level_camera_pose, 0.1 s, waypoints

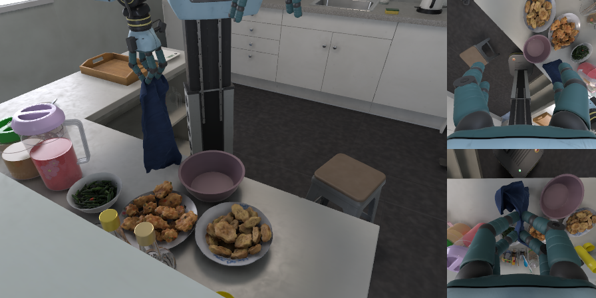R -207 338 799, 3 100 6, 87 0 -49, 0, tips 18 -8 131, 19 7 131, -19 3 131, -19 -12 131. L 87 143 673, 0 100 0, -96 0 -27, 112, tips 19 66 131, 19 -66 131, -19 -66 131, -19 66 131. Camera 678, 0 60 80, 100 1 0
R448585450503600506587500451000t500500500i500500500m500500500r500500500 L522536418500600500404500473112t500500500i500500500m500500500r500500500

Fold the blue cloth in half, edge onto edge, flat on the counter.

R432602459506599513587501451000t500528483i500461470m500465471r500538474
